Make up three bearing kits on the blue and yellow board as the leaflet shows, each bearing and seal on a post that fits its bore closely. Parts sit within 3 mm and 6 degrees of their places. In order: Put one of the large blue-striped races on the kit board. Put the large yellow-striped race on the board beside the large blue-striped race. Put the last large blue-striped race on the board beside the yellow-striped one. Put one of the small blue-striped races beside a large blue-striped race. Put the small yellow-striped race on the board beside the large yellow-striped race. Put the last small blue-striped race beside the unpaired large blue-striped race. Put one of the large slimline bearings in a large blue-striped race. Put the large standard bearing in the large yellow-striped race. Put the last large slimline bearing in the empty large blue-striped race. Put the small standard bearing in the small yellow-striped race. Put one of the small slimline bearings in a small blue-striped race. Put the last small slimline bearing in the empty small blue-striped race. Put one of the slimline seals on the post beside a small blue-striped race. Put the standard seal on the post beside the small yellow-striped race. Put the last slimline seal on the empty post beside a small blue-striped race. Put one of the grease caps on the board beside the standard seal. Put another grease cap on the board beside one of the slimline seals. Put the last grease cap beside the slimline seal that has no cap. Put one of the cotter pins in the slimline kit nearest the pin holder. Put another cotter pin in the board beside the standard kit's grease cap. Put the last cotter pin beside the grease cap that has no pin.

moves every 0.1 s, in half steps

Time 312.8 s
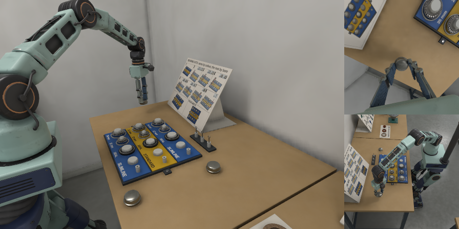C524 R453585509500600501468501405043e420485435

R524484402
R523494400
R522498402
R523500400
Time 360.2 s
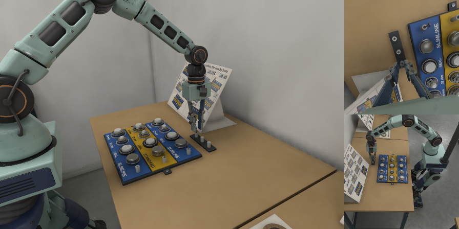C524 R517593433500600500410500456015e449474408

hold
hold
hold
hold
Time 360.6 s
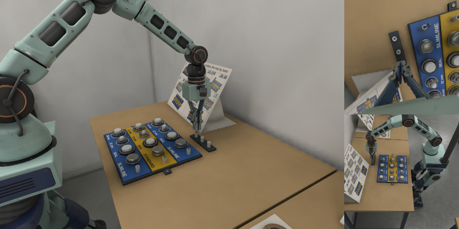C524 R517593433500600500410500456001e449474408

hold
R500478500
R497454497
R484438483
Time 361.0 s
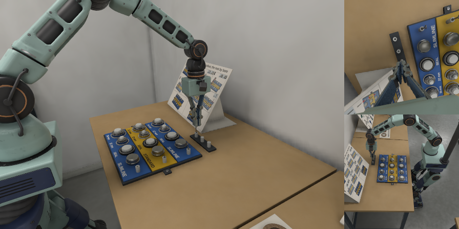C524 R517586433500600500410500456001e447471406

R465438465
R448452447
R435472435
R428490429
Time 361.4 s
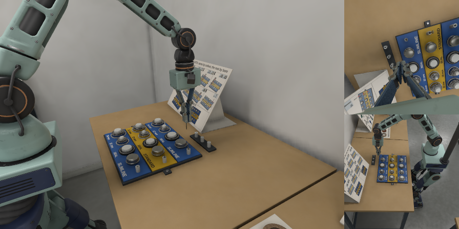C524 R505577420501600501410501456001e437459398

R427496427
R427498427
R427500427
R427500427
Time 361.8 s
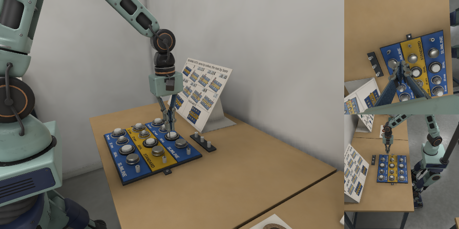C524 R489577404501600501410501456001e427449388

R430500428
R428502429
R428504429
R430510428
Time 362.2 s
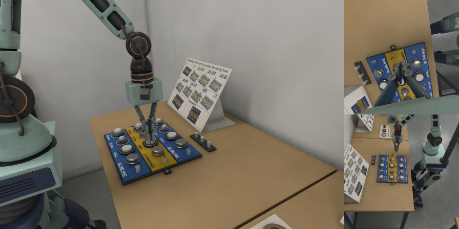C524 R473578389501600500410501456001e416443376

R435518433
R454526453
R474528475
R491522490
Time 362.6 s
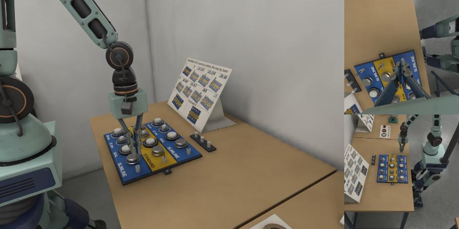C524 R464583380500600500410500456001e413442371

R497512497
R500506500
hold
hold
